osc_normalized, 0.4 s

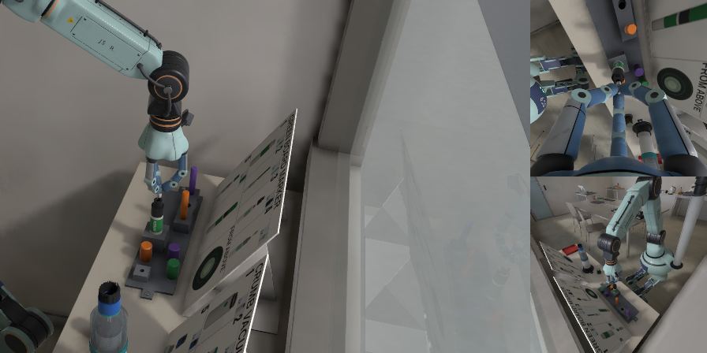R 399 236 173, -1 0 -100, 91 -42 -1, 3, tips 0 -10 146, 9 5 146, -8 5 146. Camera 997 -640 1036, -31 73 -61, 86 49 15

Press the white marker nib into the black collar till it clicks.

[-0.007, -0.006, -0.036, -0.001, 0.000, 0.014, 1.00, 0.000, 0.000, 0.000, 0.000, 0.000, 0.000, 0.000, 0.000, 0.000]
